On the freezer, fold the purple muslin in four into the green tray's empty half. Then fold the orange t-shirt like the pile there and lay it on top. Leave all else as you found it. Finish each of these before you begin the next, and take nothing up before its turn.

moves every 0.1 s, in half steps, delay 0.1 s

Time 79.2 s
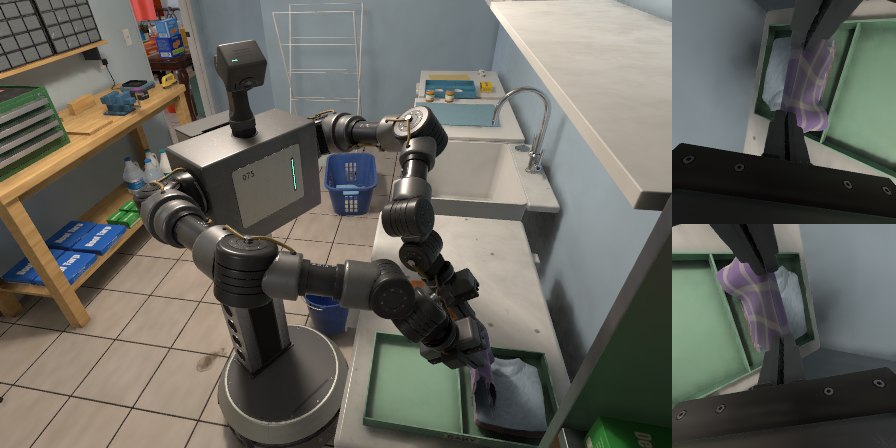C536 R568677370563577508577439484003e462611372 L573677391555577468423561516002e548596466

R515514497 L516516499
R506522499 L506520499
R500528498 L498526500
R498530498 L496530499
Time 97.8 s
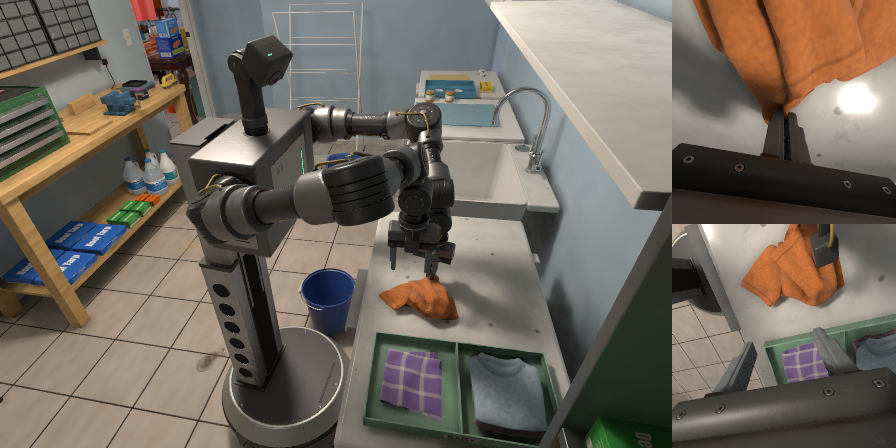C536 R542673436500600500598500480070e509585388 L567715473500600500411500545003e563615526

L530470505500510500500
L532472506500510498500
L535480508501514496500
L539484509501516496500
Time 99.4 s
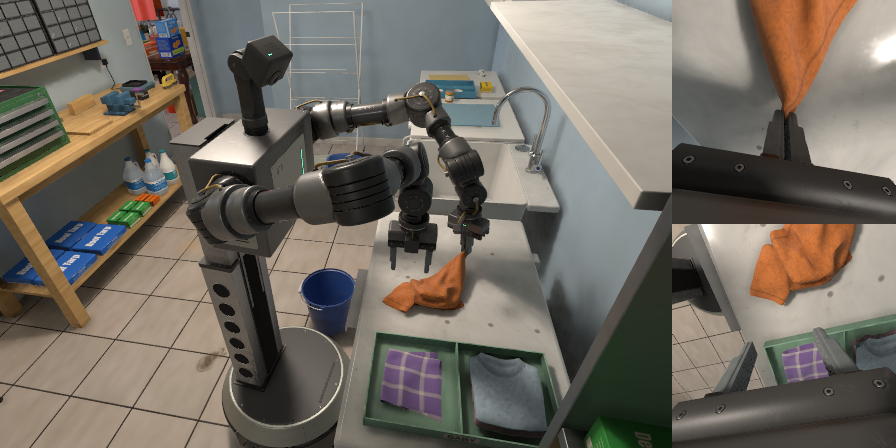C536 R542673436500600500598500480070e509585388 L596702486509600498435507575003e563604535

L525496541501510496500
L521496540499510496500
L512496526498508498500
L504498513500504498500
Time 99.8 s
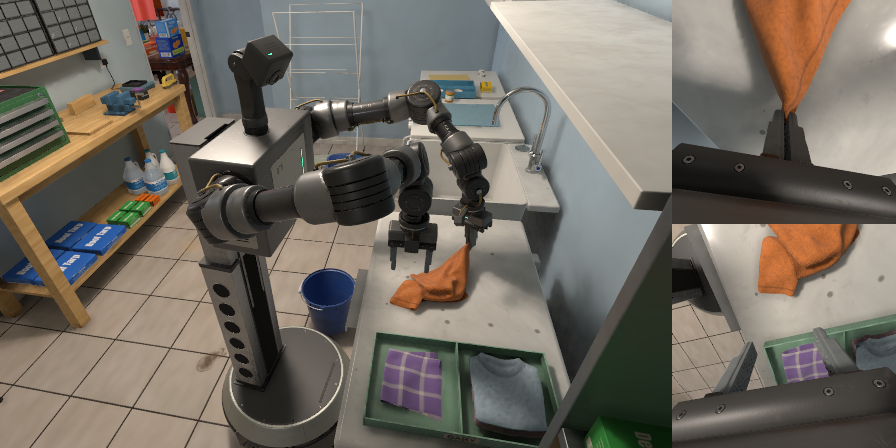C536 R542673436500600500598500480070e509585388 L601701494512599498440509580003e565604543

hold
hold
L500500498
hold
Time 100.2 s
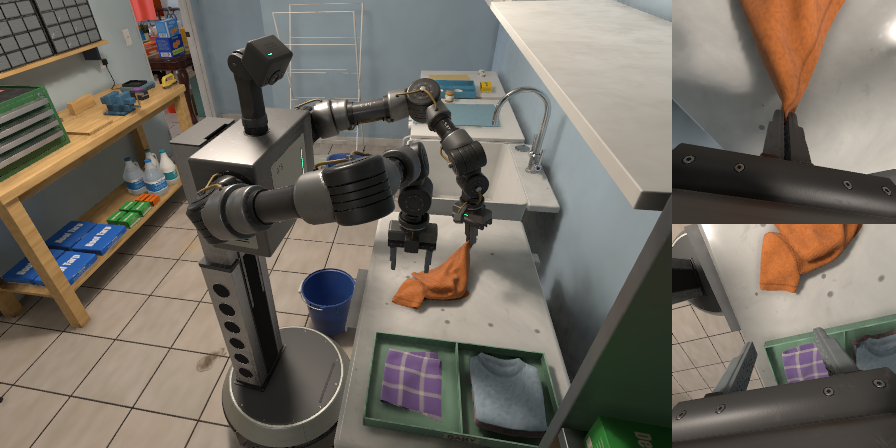C536 R542673436500600500598500480070e509585388 L601701495513599497442510581003e565604544

hold
R506516521500514500494
R513532541500526500488
R517542554500532500500
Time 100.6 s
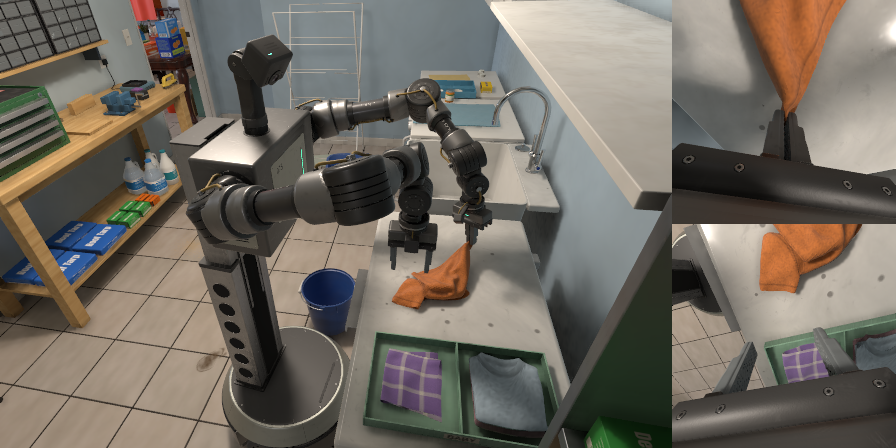C536 R542674437500600500597500477070e510585388 L601701495513599498442510581003e565604544

R521540556500532500489
R519540556500532500500
R517540554500532498494e528530548
R515540551502534498500e526532549
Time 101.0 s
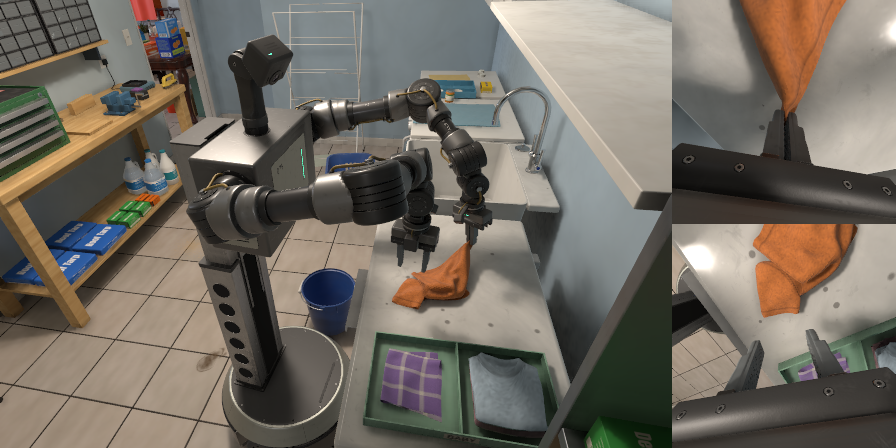C536 R546682448499600499590500457052e517592398 L602701495513599498442510581003e565604544

R517540552502534498494
R519542554500532500500
R519540554500532500494
R517540554500532500500
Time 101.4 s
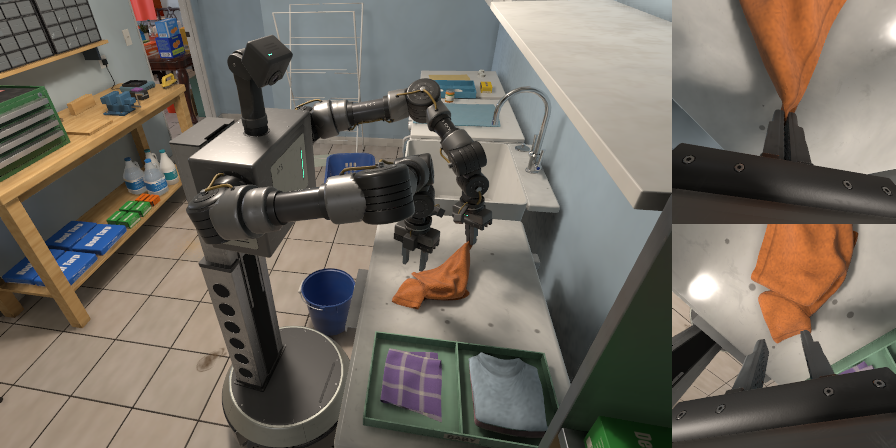C536 R550690458500600500578500437040e522599408 L601701495513599498442510581003e565604544

R517540552500532498494
R517542554500532498500
R516538549500530500500
R510524534502520500500
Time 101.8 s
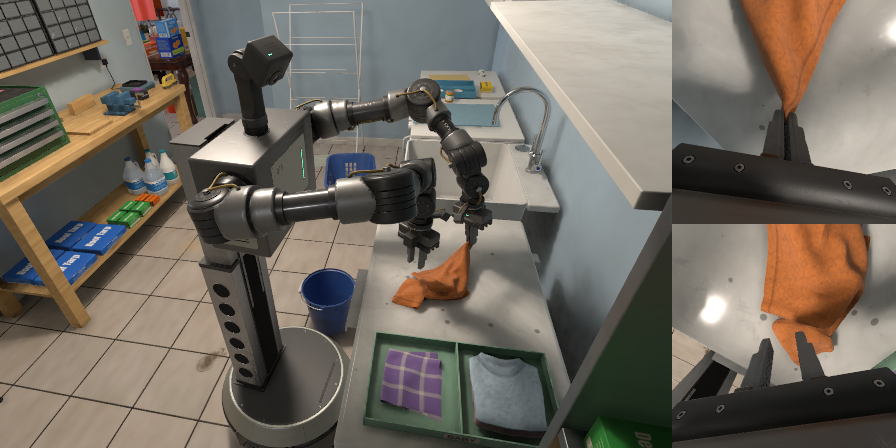C536 R553698468500600500562500422028e526607419 L601701495513599498442510581003e565604544

hold
hold
R498500498
hold
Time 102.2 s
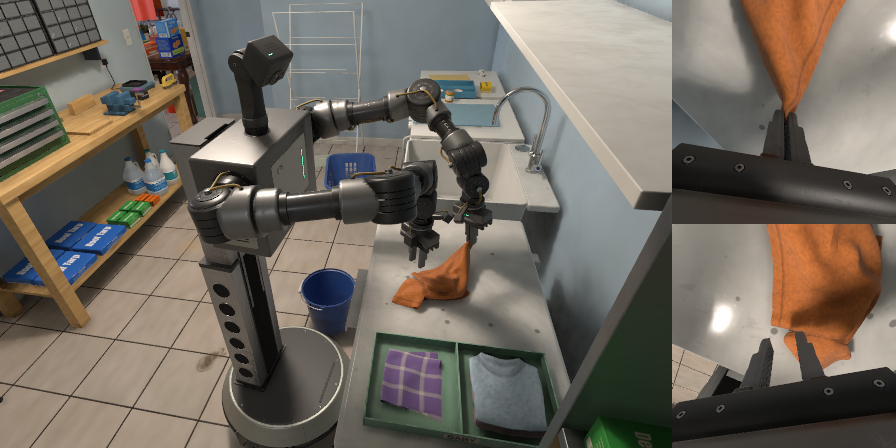C536 R555701473500600501555501416028e527611423 L601701495513599497442510581003e565604544

hold
R505514505498504500500
R509528508498510500500
R508538512498512500500
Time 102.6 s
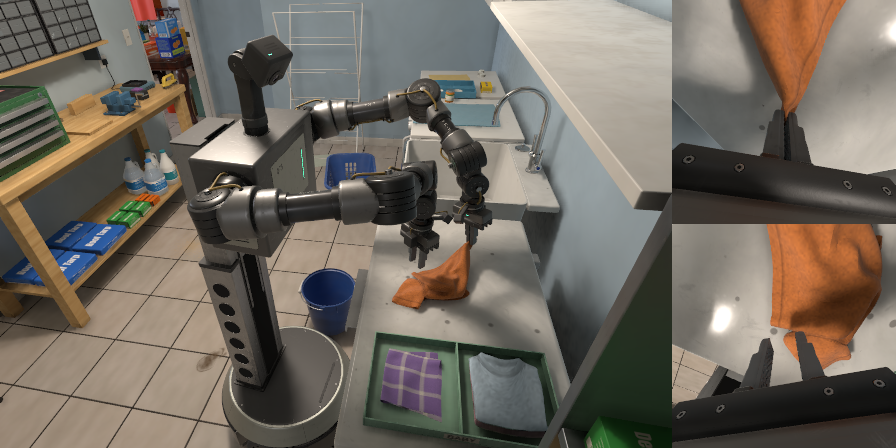C536 R555702473500600500554500416028e527611423 L601701495513599498442510581003e565604544

R508538510500512500503
R510538512500512500500
R508536510500510500500
R505524507500506498500
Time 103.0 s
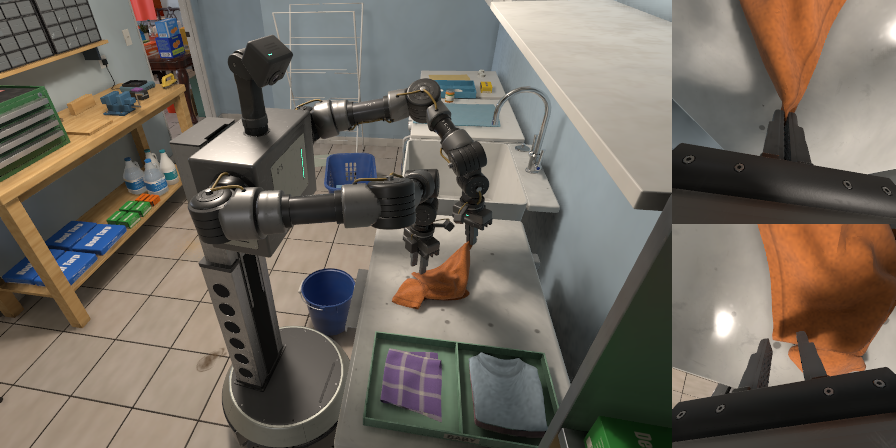C536 R557710475500600500547500412031e528618427 L601701495513599498442510581003e565604544

Re499500504
hold
R500498500500500500500
hold
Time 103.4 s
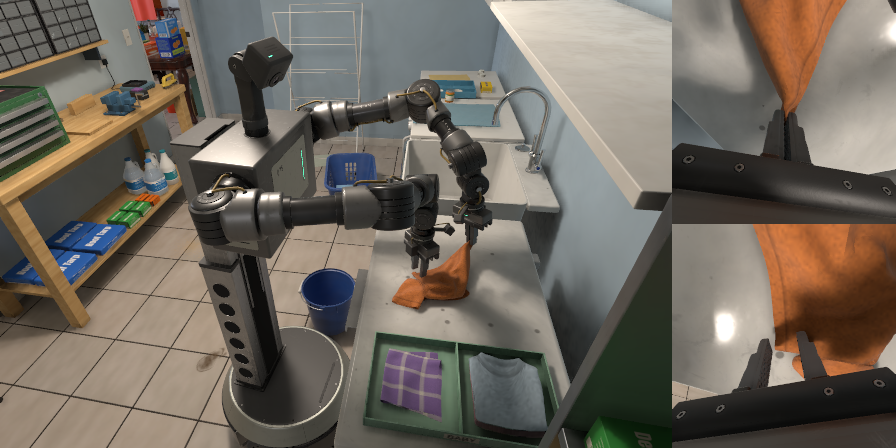C536 R558713476500600500545500410031e528619429 L601701495513599498442510581003e565604544

hold
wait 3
R498502500
R500506500
R500508500
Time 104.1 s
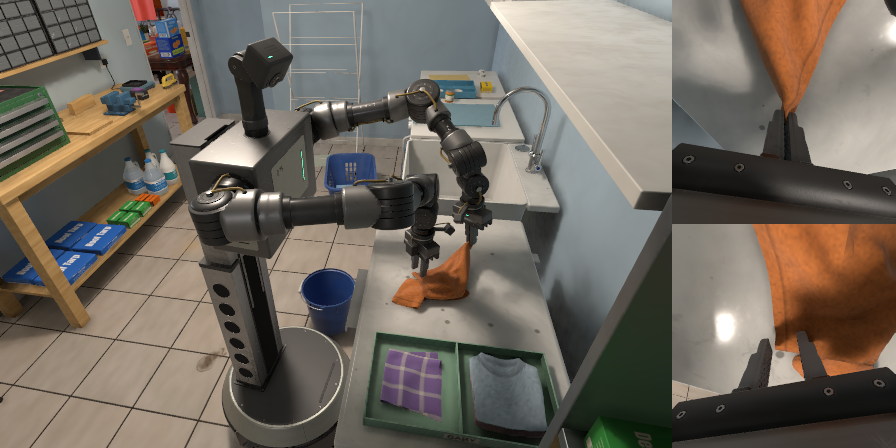C536 R558713476500600500544500410031e528619429 L601701495513599498442510581003e565604544

R500506500
R498506500
R498506500
R500506500
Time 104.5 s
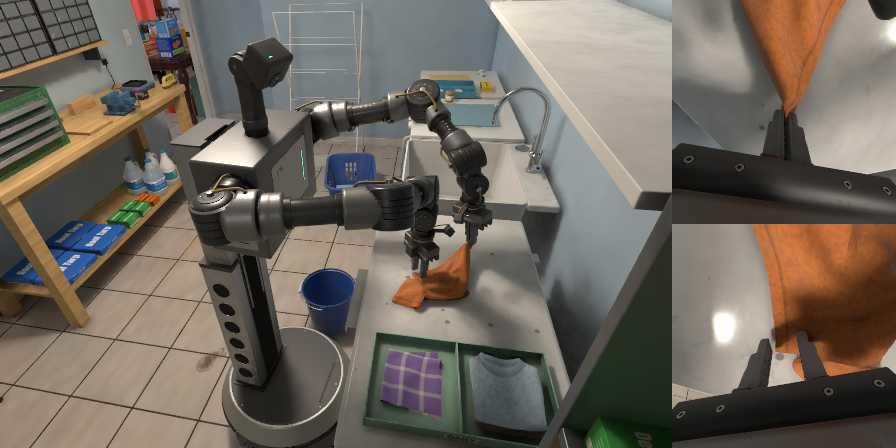C536 R558714476500600500544500410031e528620429 L601701495513599498442510581003e565604544

R500506500
R500506500
R500506500500500500495
R500504500
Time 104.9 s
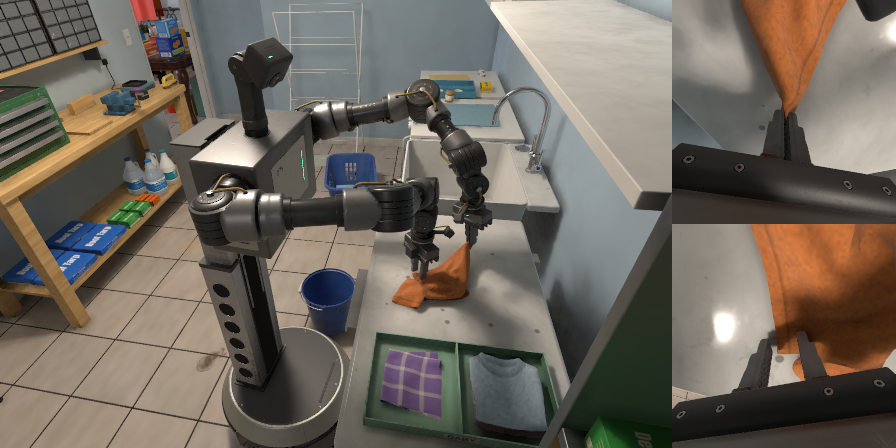C536 R558716476500600500544500410031e528621429 L601701495513599498442510581003e565604544

R498504500
R500504500
R500506500500500500496
R500506500
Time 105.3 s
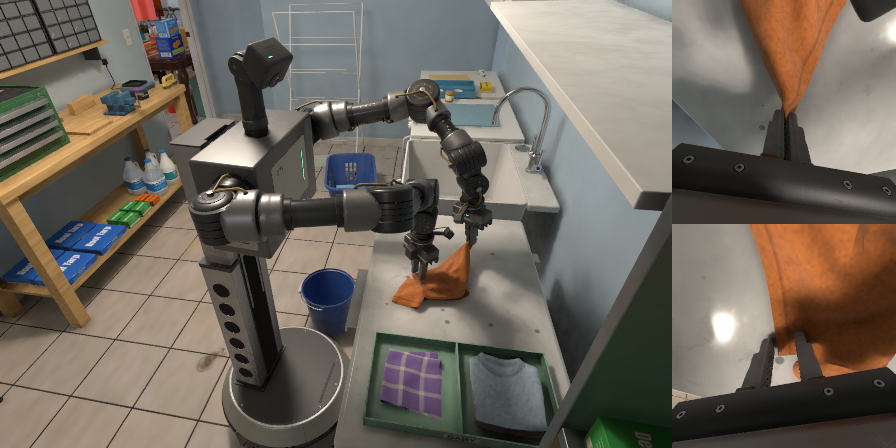C536 R558717476500600500544500410026e528622429 L601701495513599498442510581003e565604544

R500506500500500500493
R500506500
hold
hold
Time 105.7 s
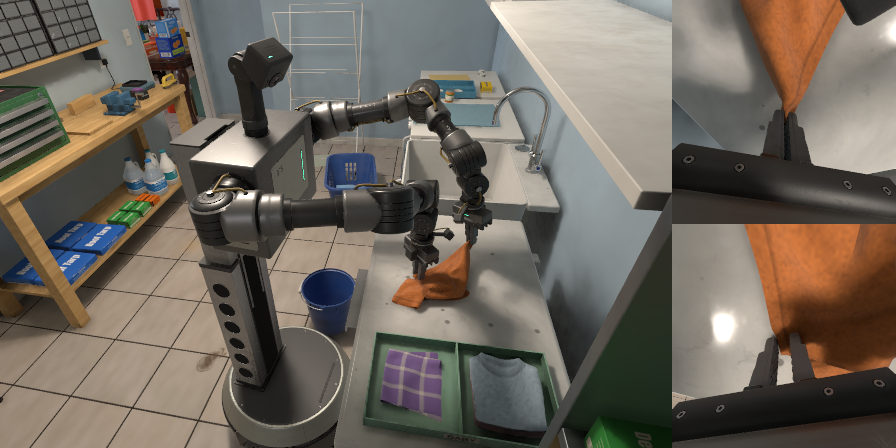C536 R558717476500600500544500410016e528623430 L601701495513599498442510581003e565604544

R500504500500500500496
hold
R498506500
hold
R500504502500500502494
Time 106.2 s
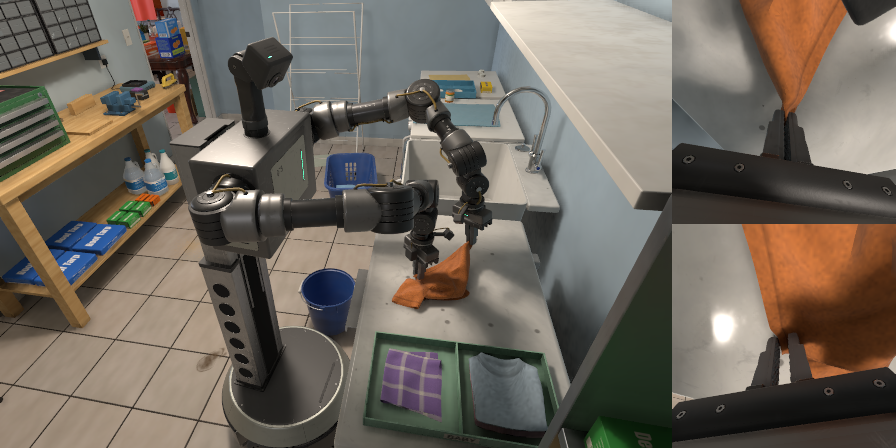C536 R558717476501600499544499410012e528623430 L601701495513599498442510581003e565604544

R500504502500500502494
R500506500
R498506500502500500495
hold
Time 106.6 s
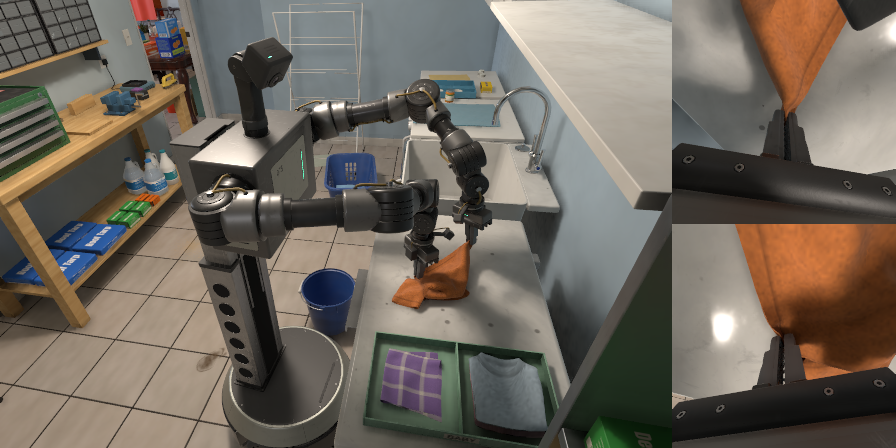C536 R558717476500600499544499410004e528623430 L601701495513599498442510581003e565604544

hold
R500504500
hold
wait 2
R494482497500496500500 L497496504501502504500
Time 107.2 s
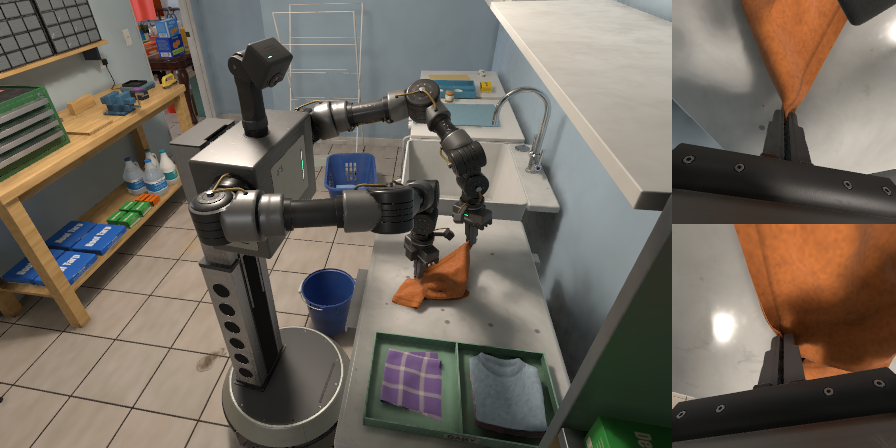C536 R558717476500600500544500410003e528623430 L601701495513599498442510581003e565604544

R491458494500494500500 L495490507501504508500
R489442492500492500500 L492484509501504508500
R488438490500492500500 L488480510501502508500
R488438490500492500500 L486478510503504509500
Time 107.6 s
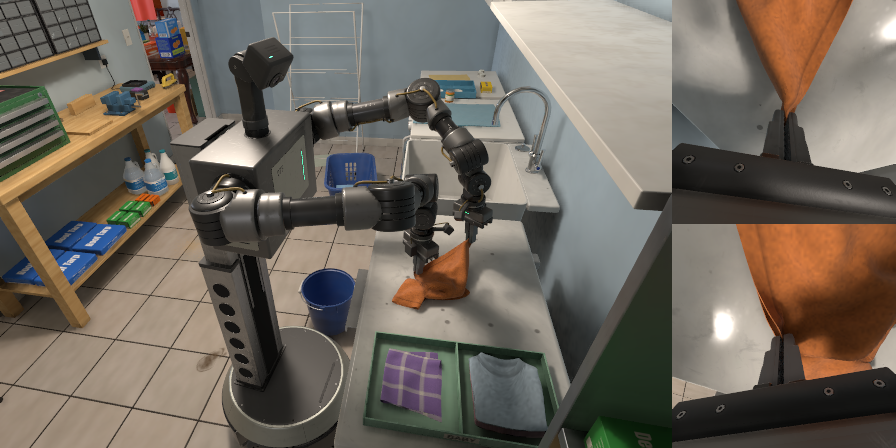C536 R557711475500600500547500412003e527618427 L601700496509600498443507582003e564603545

R490440490500492500500e493448483 L484476509502504511500
R492444488500492502500e492444490 L484476507503504509500
R494444487500490502500e489438494 L484474509503502509500
R494444487500488502500e487442492 L482472509503498507500
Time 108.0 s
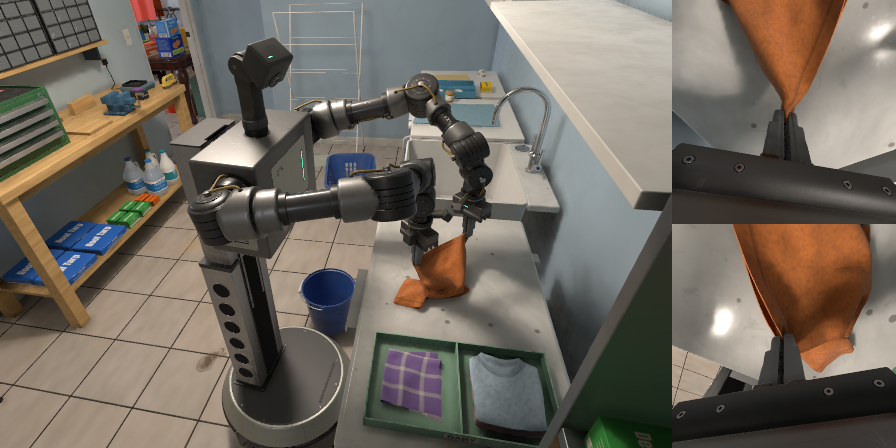C536 R555699473501600500552500415003e526608423 L598695498503600499444503583003e564600546

R496444487500484500500 L482468509501490504500
R497446485500482500500 L478464508500484502500
R497448483500480500500 L476460508500480502500
R497448483500478500500 L472456509500480502500
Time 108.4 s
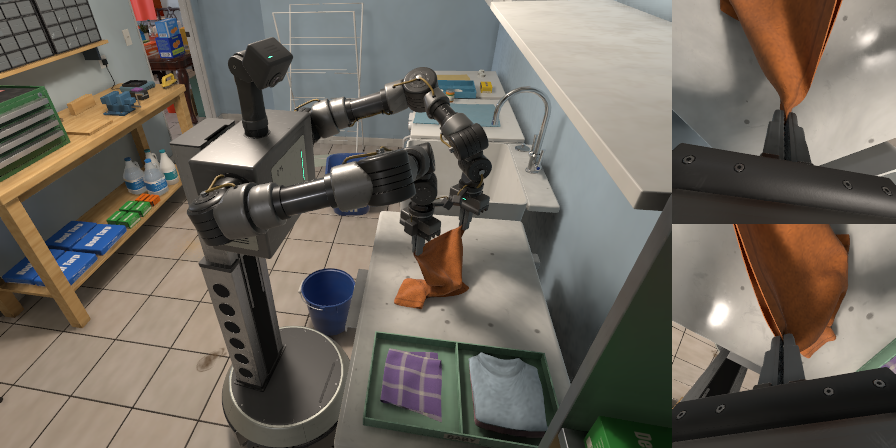C536 R554689471500600500559500419003e524598421 L595690500500600500441500581003e563596548

R497448481500476500500 L470450509500478500500
R497450481500478500500 L468448511502478500500
R497450481500478500500 L466446510502478500500
R498450479500478500500 L466444510500478502500
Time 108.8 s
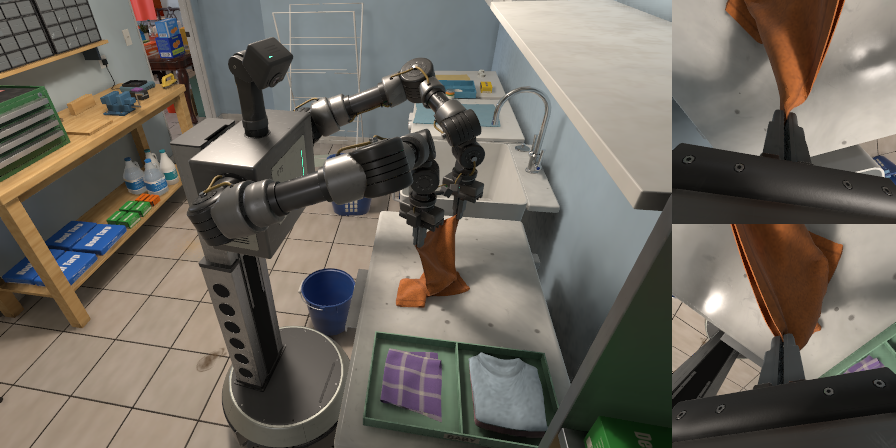C536 R553678467500600500572500430003e521590417 L589679502500600500428500570003e561590554

R498450479500478502500e477456490 L466442510500478502500e481458525
R497450481500478502500e474448495 L466442510500478502500e475446518
R497448483500478500500e470442499 L466442510500478500500e471444515
R497446483500478500500e470448497 L466440508500478500500
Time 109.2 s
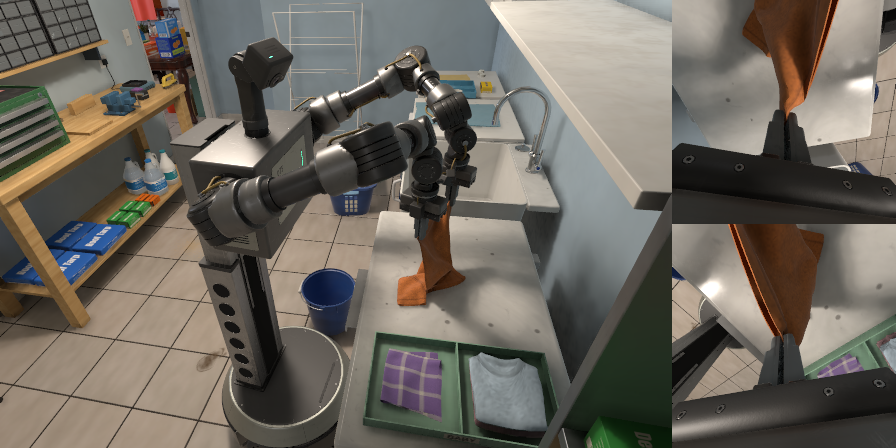C536 R553668463500600500581500442003e517581415 L582668504500600500419500558003e557582558

R497448483500478500500 L468442507502478500500
R500448486500480500500 L473444505502480500500e474458510
R500448486500484500500 L477446504500484502500e468452507
R500446486498486500500 L477446502500486502500e468454507
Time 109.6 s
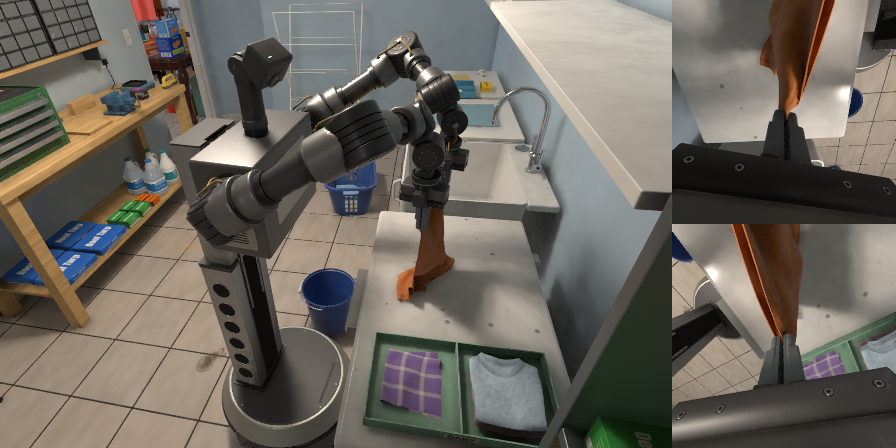C536 R552657460500600500589500455003e511572414 L576657505500600500411500546003e552573561

R498444487498486500500 L475444502500486500500e473462505
R500444488500486500500 L476444500500486500500e469460503
R500444488500486500500 L478444500500486500500e464456500
R500444488500488500500 L480444499500486500500e464458498
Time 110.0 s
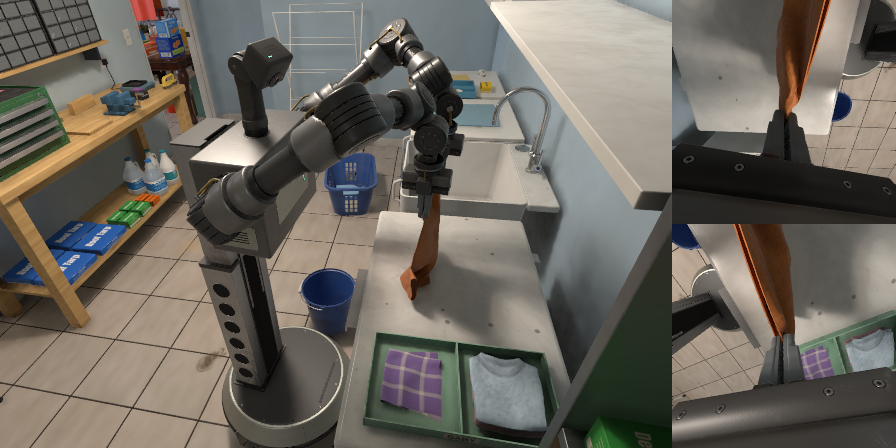C536 R552647457500600500593500464003e506566415 L571646506500600500407500537003e546565562

R500444490500488500500 L478444496500488500500
R500444490500486500500 L479442494500488500500
R502442490500486500500e468462521 L481442495500488500500e463464489
R502442490500488500500e463458528 L481444493502486500500e456458486
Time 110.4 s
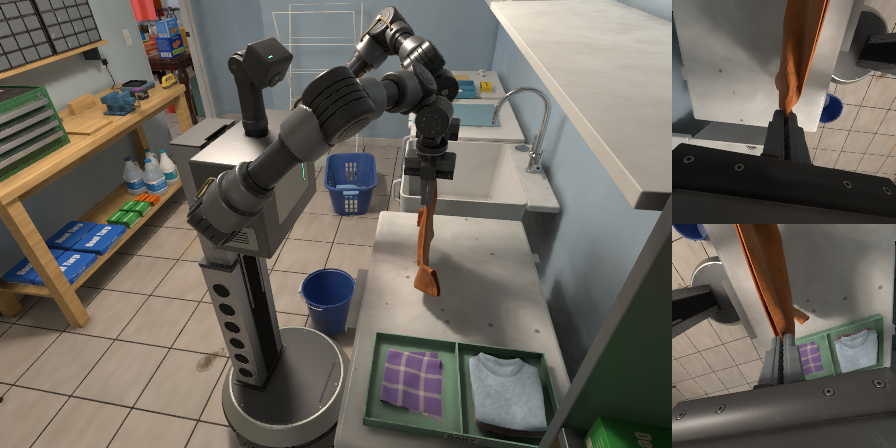C536 R553637455500600500596500471003e501559417 L568636505500600500404500530003e539557562

R499444492500488500500e465464528 L483446493500486500500e460462487
R499464496 L487464496
R500486498 L494484499
L502498500
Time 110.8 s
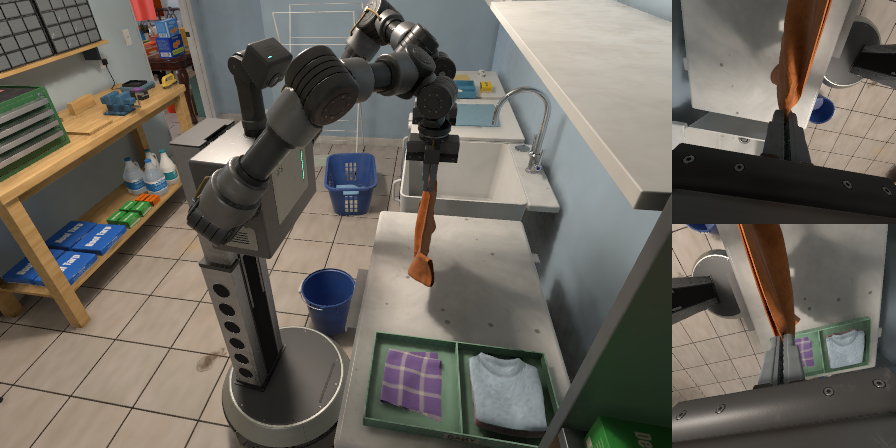C536 R552625453500600500598500480003e495553421 L564625504500600500402500521003e532551560

hold
hold
hold
R496498499
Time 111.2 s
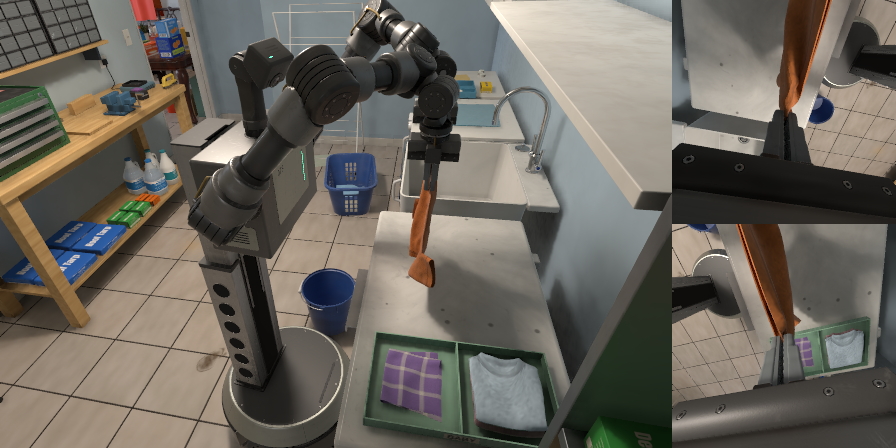C536 R553625453500600500598500479003e495553421 L564625504500600500402500521003e532551560

R496498499 L498498500
hold
hold
hold
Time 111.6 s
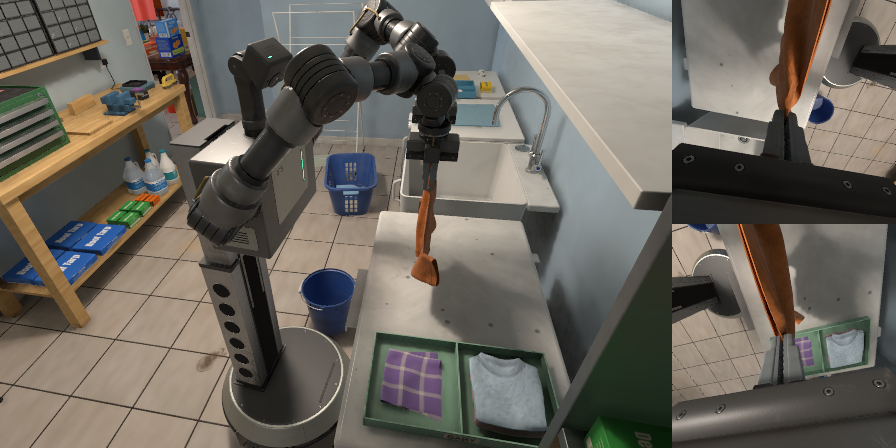C536 R553625453500600500598500479003e495553421 L564624504500600500402500521003e532550560

L498500500
R498500500
hold
hold
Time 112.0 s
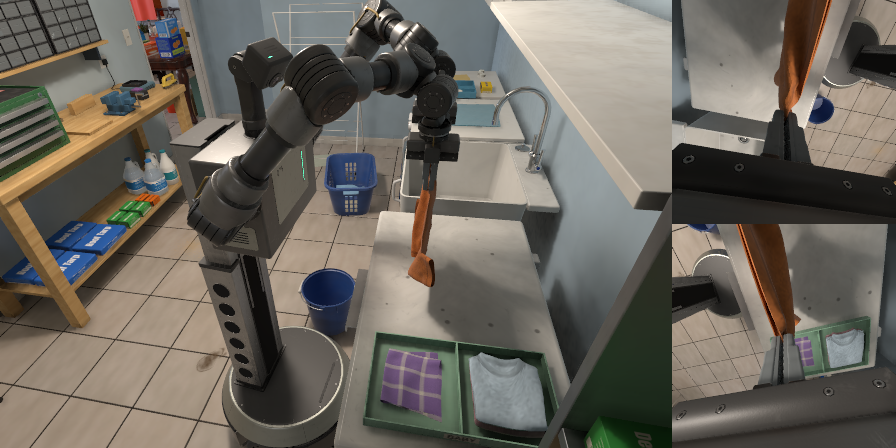C536 R553625453500600500598500479003e495553421 L564624504500600500402500521003e532550560

hold
hold
hold
hold
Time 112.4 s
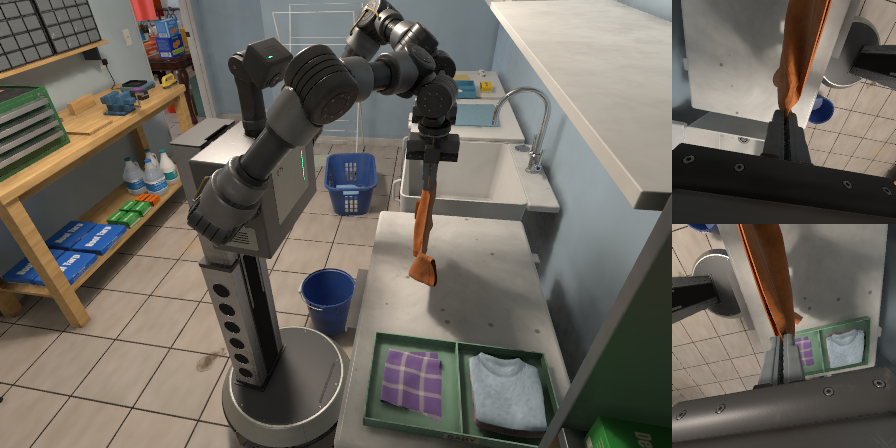C536 R553625453500600500598500479003e495553421 L564624504500600500402500521003e532551560

hold
hold
hold
hold
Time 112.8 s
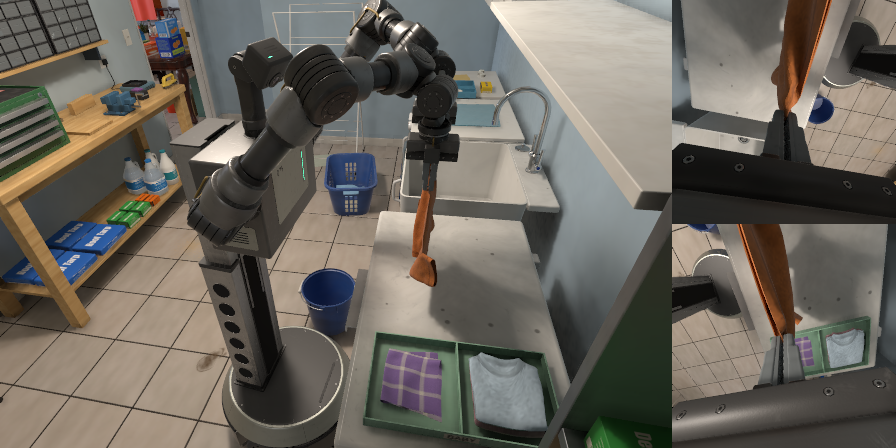C536 R553625453500600500598500479003e495553421 L564624504500600500402500521003e532551560

hold
hold
hold
hold
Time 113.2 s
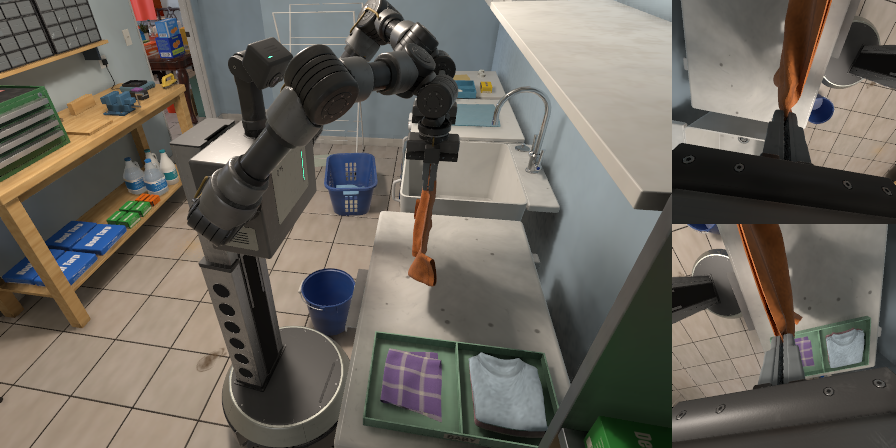C536 R553625453500600500598500479003e495553421 L564624504500600500402500521003e532551560

hold
hold
hold
hold
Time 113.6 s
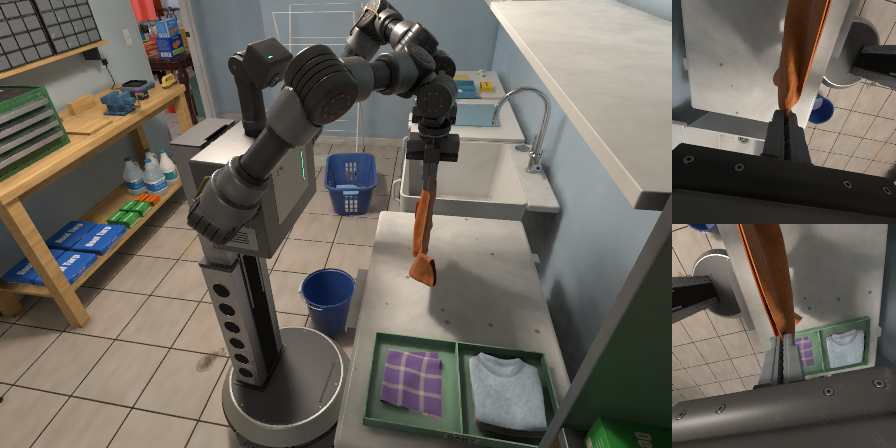C536 R553625453500600500598500479003e495553421 L564624504500600500402500521003e532551560

hold
hold
hold
hold
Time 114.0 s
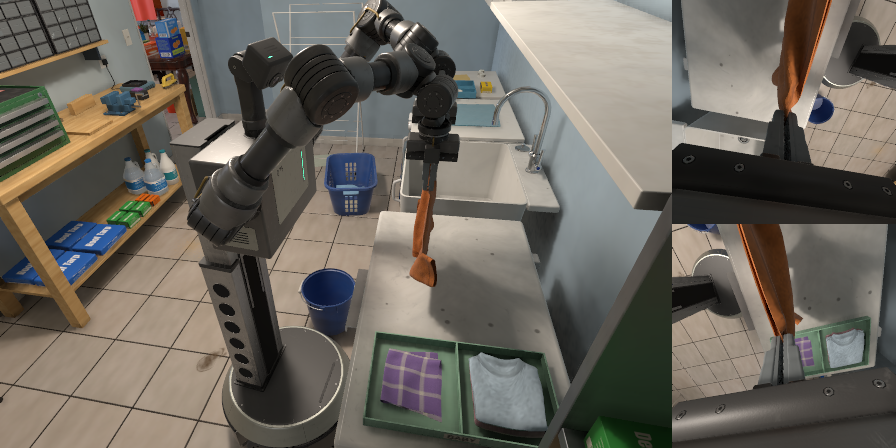C536 R553625453500600500598500479003e495553421 L564624504500600500402500521003e532551560

hold
hold
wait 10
R531502499496502489500 L537502498498502489500
R560504496494504479500 L574506497496504479500
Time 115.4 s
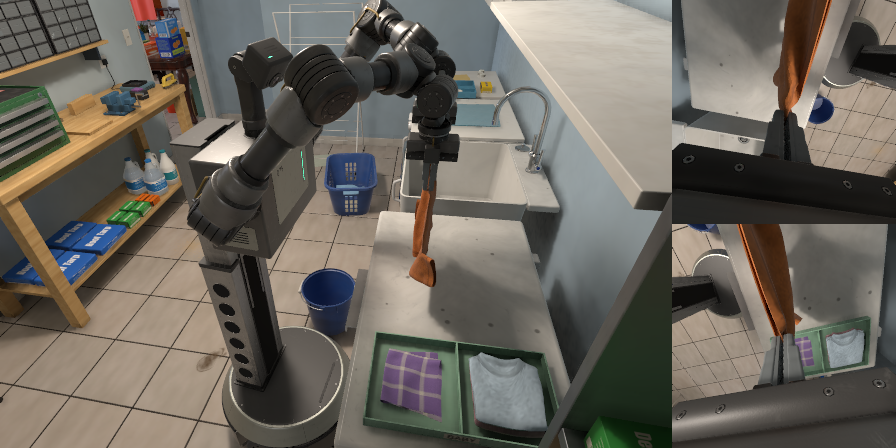C536 R553625453500600500598500479003e495553421 L564624504501600500402501521003e532551560

R578506495493506472500 L594510496493506472500
R582510494493508470500 L598512495493508470500
R583510492491508470500 L595510490493508470500e516514501
R581508488491508468500 L593510488493508468500e516514499
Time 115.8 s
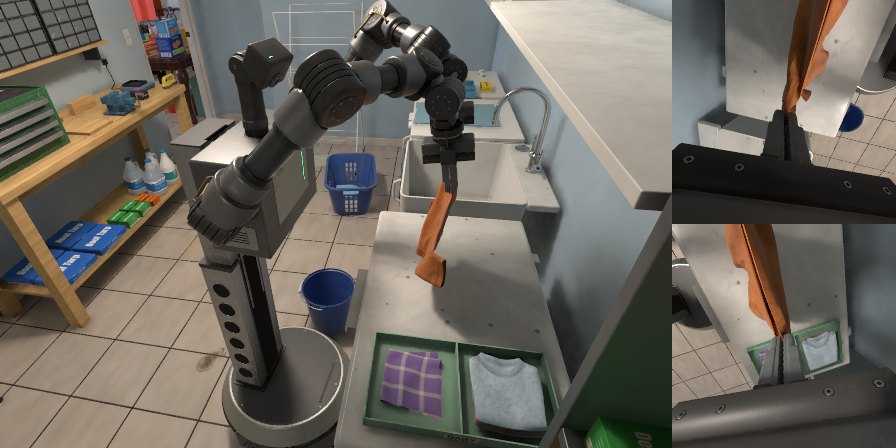C536 R568627452518598495595481475003e498555424 L582626503518598495405518525003e535553560

R582508486493506470500 L592510484491506468500e520518500
R584510482493506470500 L593512482491506470500e532532502
R594512476493504470500 L600514477491504470500e540542495
R604514472491502470500 L606516472491502470500
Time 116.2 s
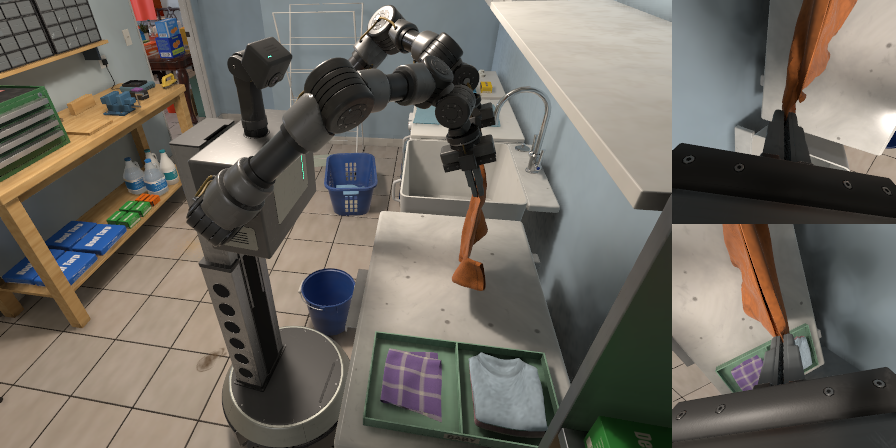C536 R584628449537592488588462473003e503559427 L600628499536592489412538527003e539557559

R607516468491500470500 L609518466491500470500
R604516465491500470500e545556500 L604518465491500470500
R589518469491500470500e541556489 L589518469491500470500
R570522474491500472500 L567520475491500472500
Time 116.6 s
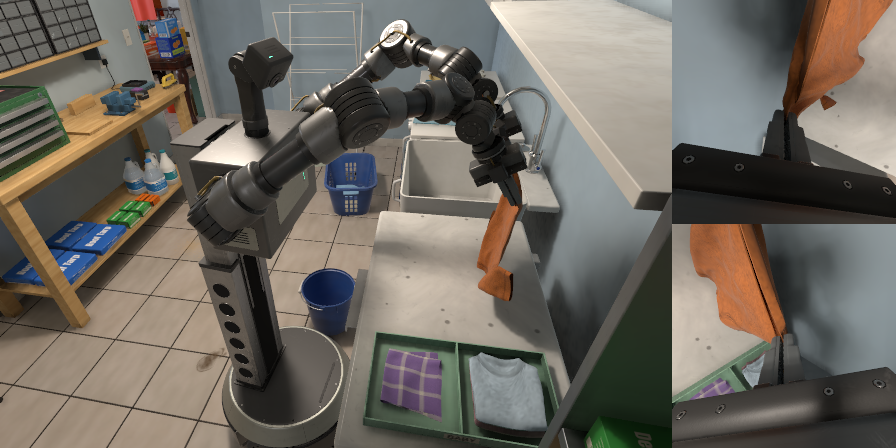C536 R605632443553583483579444475003e510568429 L621632493553583484421556525003e547566555

R537528486494500479500 L535526486494500479500
R509532495496500487500 L507534497496500487500e521532520
R485538503 L485538503497500493500e518530525
R474542508498500498500 L476542508
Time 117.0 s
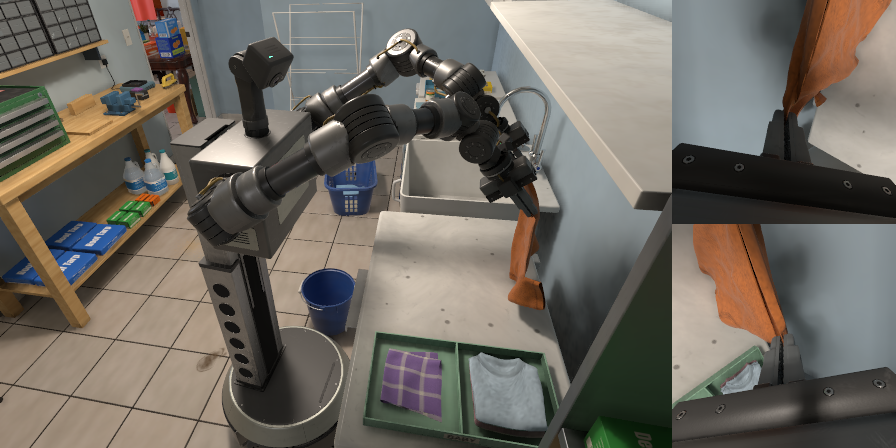C536 R611638441563575480571434478003e514575426 L627638491563575481428566522003e551572555

R470542509500500500500 L470540509
R468536509502500502500 L468536509502502502500
R466532510501500504500 L464532510501502504500
R461530511501500504500 L461530511501500504500
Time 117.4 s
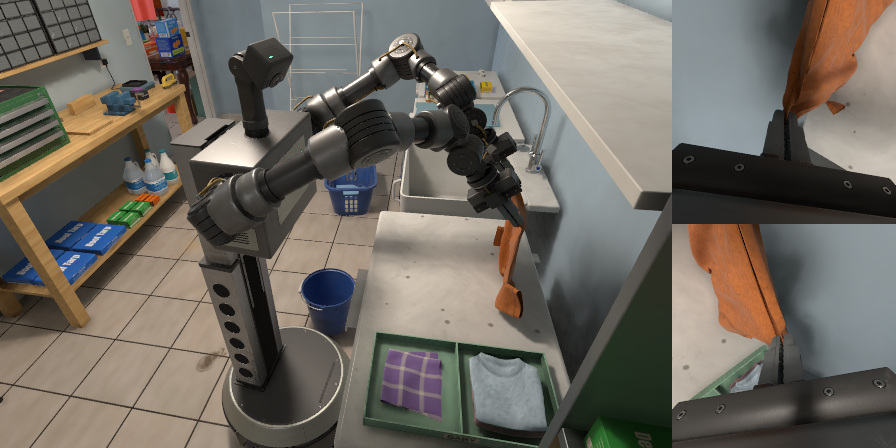C536 R606646442563575480572434477003e514576422 L621646493563575480428566523003e553575560

R459530511501500504500 L459530513501498504500
R457528513501500504500 L459528513501500504500
R457528513501500504500 L457528513501500504500
R457528513501500504500e496494497 L457528513501500504500e498496510
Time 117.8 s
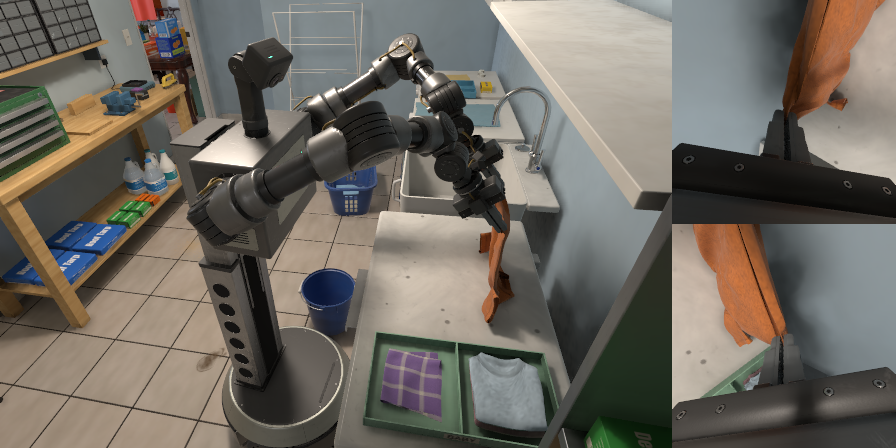C536 R598652445561577481573436477003e514576419 L613652495560577481426563523003e554576563

R459528513501500504500 L459528513501500504500
R459528513501500504500 L459528513501500504500
R459532511501500504500 L459530513503500505500
R462532510501500504500 L461532511503500505500
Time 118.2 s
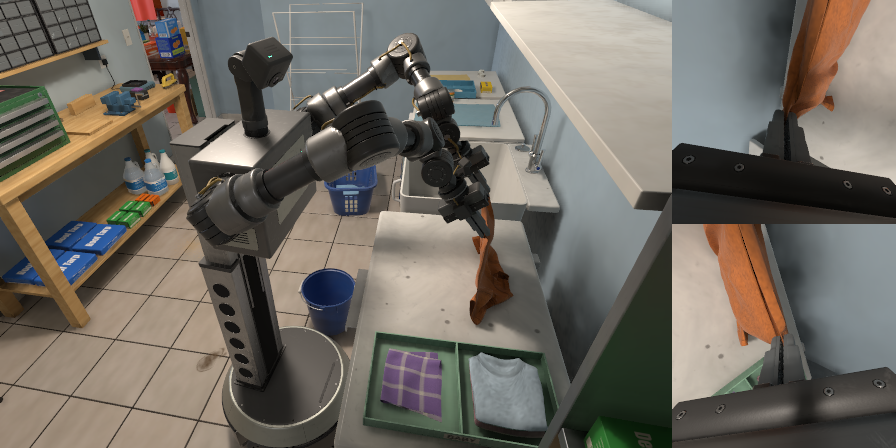C536 R589657448559579482575438476003e514575419 L605657498558579481425561523003e554576565

R464532510501500504500 L463534512501500504500
R463532512501500504500 L463532512501500504500
R463534512501500504500 L461532513501500504500
R461534511501500506500 L461532511501500504500
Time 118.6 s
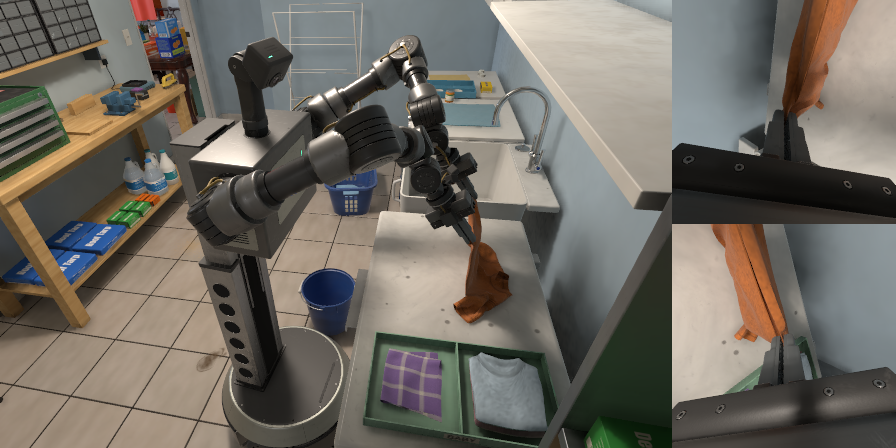C536 R582664450557580482577441476003e514577418 L598664500556581482423559524003e554578566

R461534511 L463534512501500504500e502506498
R463532512501500504500e505506509 L464534510501500504500e503504494
R463534512501500504500e504506511 L463534512501500504500
R464534510501500504500 L461532511501500504500
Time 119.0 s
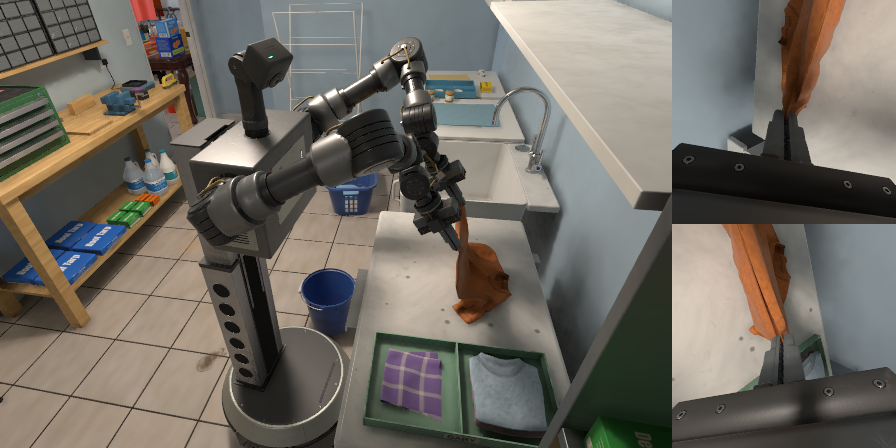C536 R575670452554582483579443475003e515579418 L591671502554583483421556525003e555579565

R461534511501500504500 L463534512501500504500
R463534512501500504500 L463534512501500504500
R463534512501500504500 L463534512501500504500
R462534510501500504500 L461532511501500504500e511522494
